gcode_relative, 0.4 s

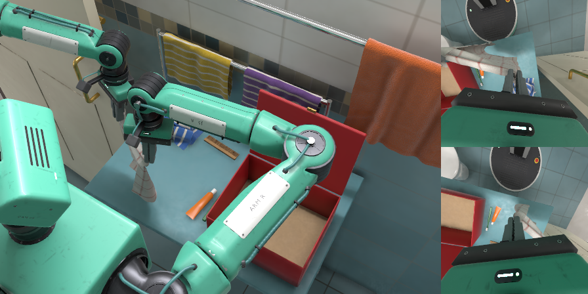R 389 44 312, -19 0 -98, -43 90 8, 2. L 455 197 312, -19 0 -98, 38 92 -7, 7. Base. Camera -87 -480 1328, 48 31 -82, 53 -85 -1

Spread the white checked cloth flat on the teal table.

T1 G91 G1 X-2.6 Y12.5 Z-4.5 A3.3 B1.9 C13.0 S4.6
T2 G91 G1 X-29.8 Y21.5 Z-5.2 A2.4 B2.3 C9.5 S6.7
